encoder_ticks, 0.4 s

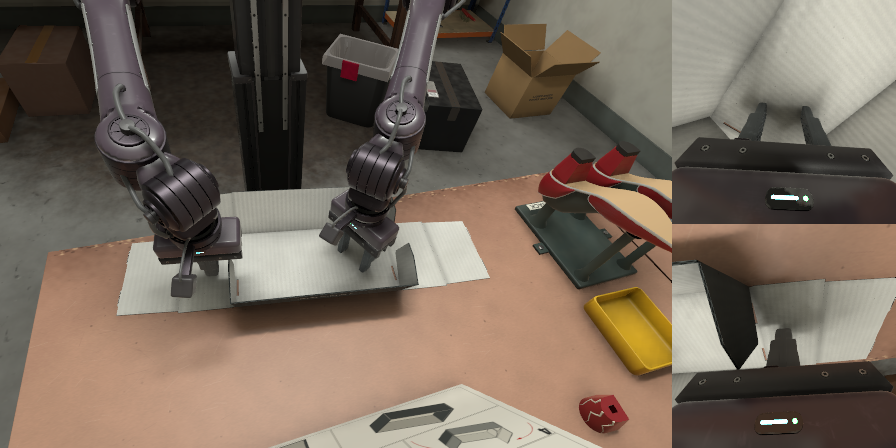R joints -9 4 -6 82 -30 -79 42, 336 -173 33, -15 2 -99, -12 -99 0, 0. L joints -2 7 -31 75 -13 -70 -19, 352 74 14, 0 0 -100, -89 -47 0, 45. Torso joints 945. Base. Camera 685 -122 559, -58 26 -77, 29 95 11
1948,2097,1978,2976,1710,1146,2531,0,2020,2124,1694,2907,1905,1257,1832,45,945,0,0,2048

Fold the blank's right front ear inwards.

1750,2334,1823,3158,1897,1407,2602,0,2028,2121,1693,2880,1907,1275,1830,45,944,0,0,2048
